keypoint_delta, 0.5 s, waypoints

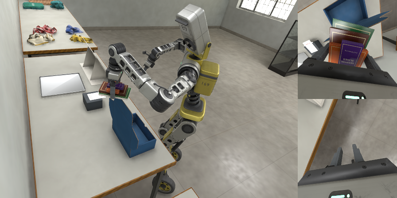R 65 747 1431, -35 93 14, 36 0 93, 32. L -92 532 778, 0 100 0, -10 0 -99, 97. Base. Camera 892, 8 58 81, 99 -14 0

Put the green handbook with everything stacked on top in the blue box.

R500500500500500500500500500 L500499500501500506500500495 B500500679
